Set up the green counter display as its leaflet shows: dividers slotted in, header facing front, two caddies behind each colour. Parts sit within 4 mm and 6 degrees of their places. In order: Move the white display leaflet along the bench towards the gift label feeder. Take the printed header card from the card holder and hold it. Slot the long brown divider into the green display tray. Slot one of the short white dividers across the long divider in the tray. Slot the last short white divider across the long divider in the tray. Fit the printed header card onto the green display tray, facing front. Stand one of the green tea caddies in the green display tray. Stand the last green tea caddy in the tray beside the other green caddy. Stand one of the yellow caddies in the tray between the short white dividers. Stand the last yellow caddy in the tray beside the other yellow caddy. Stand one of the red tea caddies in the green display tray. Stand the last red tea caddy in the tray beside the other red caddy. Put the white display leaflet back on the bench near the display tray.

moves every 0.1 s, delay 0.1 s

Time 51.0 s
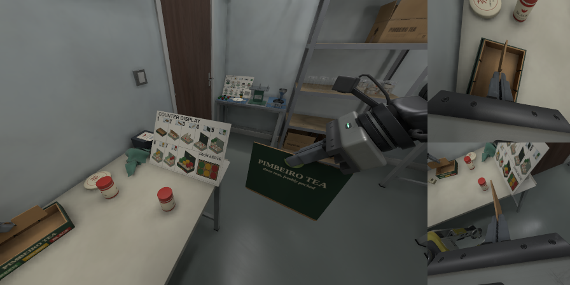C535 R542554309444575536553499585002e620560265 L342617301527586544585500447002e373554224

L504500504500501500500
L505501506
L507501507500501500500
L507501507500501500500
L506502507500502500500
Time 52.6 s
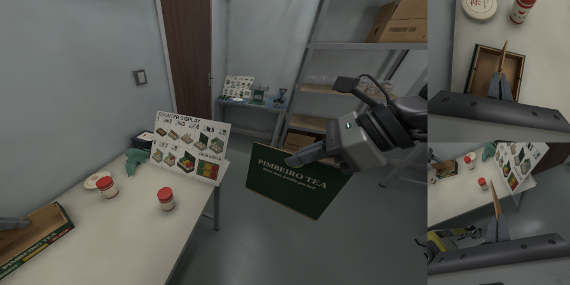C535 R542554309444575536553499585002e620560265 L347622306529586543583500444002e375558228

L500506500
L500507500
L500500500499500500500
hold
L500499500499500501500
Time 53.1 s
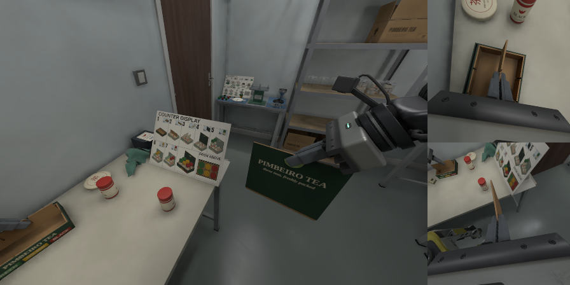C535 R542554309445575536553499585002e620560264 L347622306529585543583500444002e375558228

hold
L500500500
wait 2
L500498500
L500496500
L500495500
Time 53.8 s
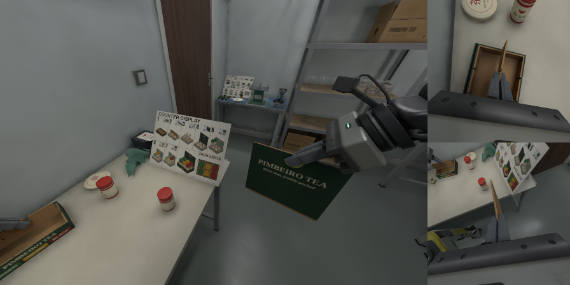C535 R542554309444575536553499585002e620560264 L347622306529586543583500444002e375558228

L500494500
L500495500
L500496500
hold
hold
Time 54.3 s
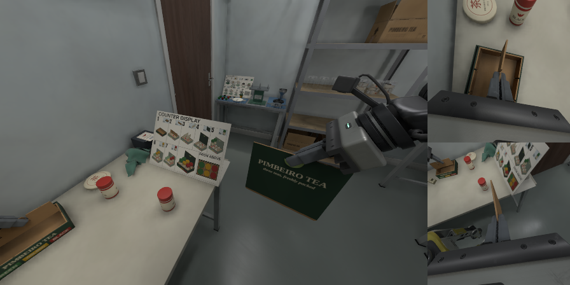C535 R542554309444575536553499585002e620560264 L347619306529586543583500444002e374557227

hold
L500501500
L500502500
L500503500
L500504500
L500504500
L500503500
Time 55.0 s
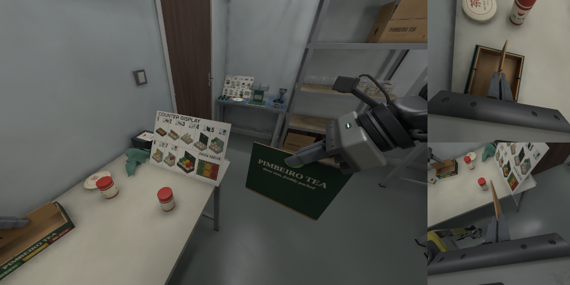C535 R542554309444575536553499585002e620560264 L347621306529586543583500444002e375557228

hold
hold
hold
L500501500
L500504500
L500505500
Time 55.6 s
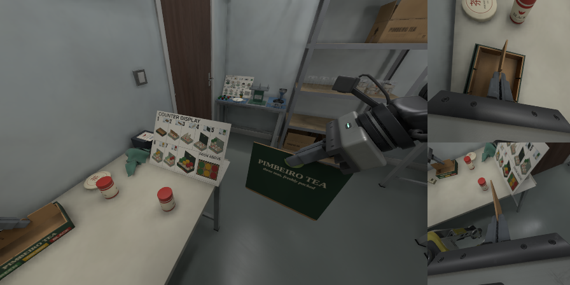C535 R542554309444575536553499585002e620560265 L347622306529586543583500444002e375558228

L500506500
L500506500
L500506500
L500505500
L500505500
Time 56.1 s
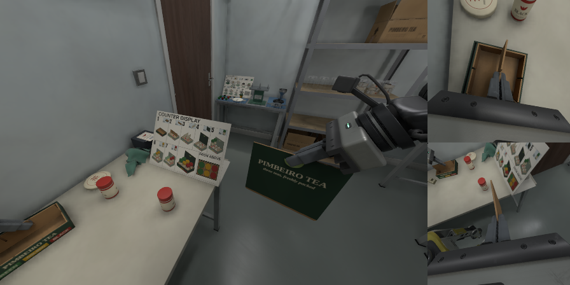C535 R542554309444575536553499585002e620560264 L347625306529586543583500444002e375560229

L500506500
L500506500
L500505500
L500505500
L500505500
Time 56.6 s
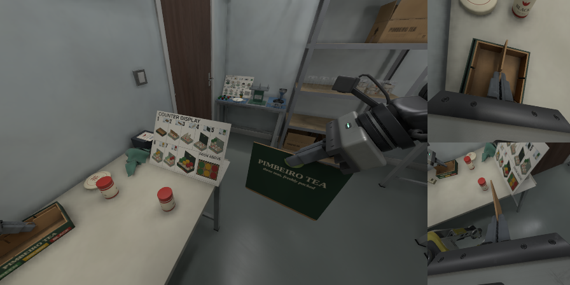C535 R542554309444575536553499585002e620560265 L347628306529586543583500444002e376561230

L500506500
L500506500
L500506500
L500505500
L500505500
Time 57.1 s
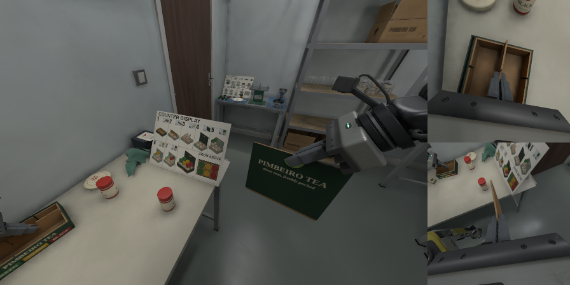C535 R542554309444575536553499585002e620560264 L347631306529586543583500444002e377563231

L500505500
L500500500500500500500
hold
hold
hold
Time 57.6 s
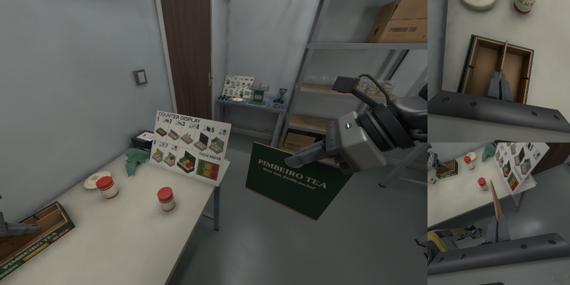C535 R542554309444575536553499585002e620560265 L347631306528586543583500445002e377563231

hold
hold
R500493500 L500500499500500500520
R500485500 L500499499
R500473500 L499495499
R500464500 L499488499
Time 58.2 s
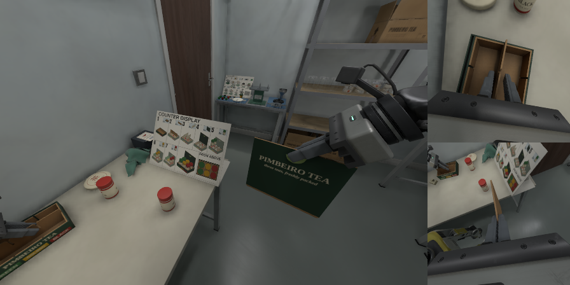C535 R542549309445575535553499585002e621557266 L347631306528586543583500445022e377563231

R500459500 L498477498501499499500
R500460500 L499467499501497499500
R499469500 L501460504502493499500
R499481500 L504456509504489498500
R500491500 L508454516504486498500
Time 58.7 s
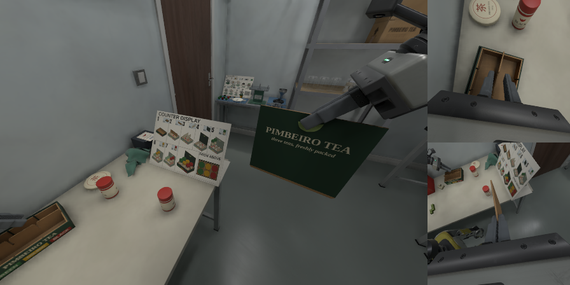C535 R541529309445575535553500585002e616544279 L347612308525584549589501454022e373551222

L511455521504486497500
L513457525505486498500
L514458528505487498500
L516459529504488498500
L516460530504488499500
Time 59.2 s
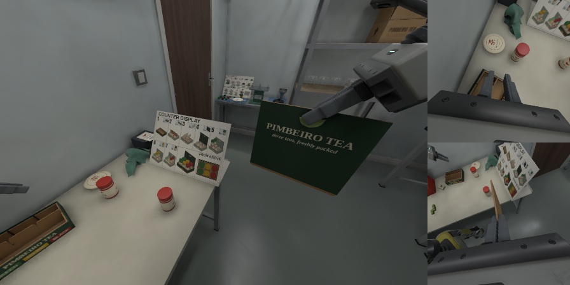C535 R542529309445575536553500585002e616544280 L353590320515579559597500475022e371543220

L517460530504488499500
L517460530504488499500
L516461530504488499500
L516461530504488500500
L515462528504488500500
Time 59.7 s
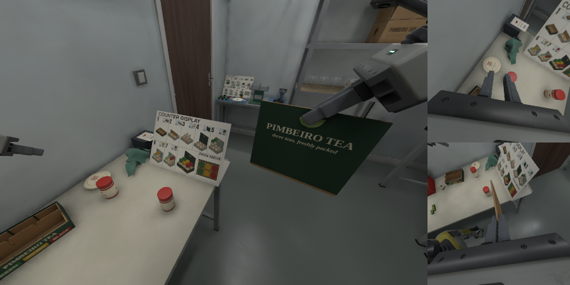C535 R542529309445575536553499585002e616544280 L362568337501574567600500498022e373548230

L513465525504489500500
L509474518503492500500
L506483511502495500500
L503493505
hold
